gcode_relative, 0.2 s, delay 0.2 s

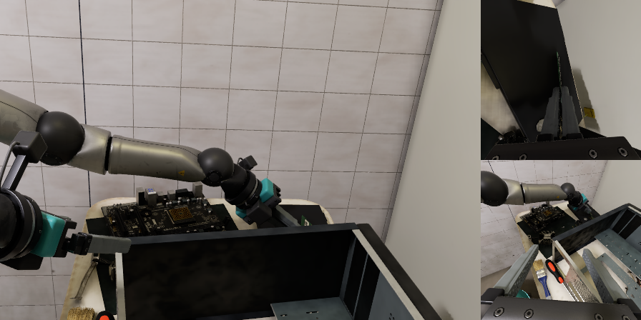R 346 -22 234, 41 72 -57, 87 -50 -1, 80. L 696 256 38, 77 1 -64, 63 -17 76, 2. Camera 437 -597 636, 13 88 -45, 99 -11 8

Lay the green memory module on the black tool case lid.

T2 G91 G1 X0.0 Y0.0 Z0.0 A0.0 B0.0 C0.0 S0.0
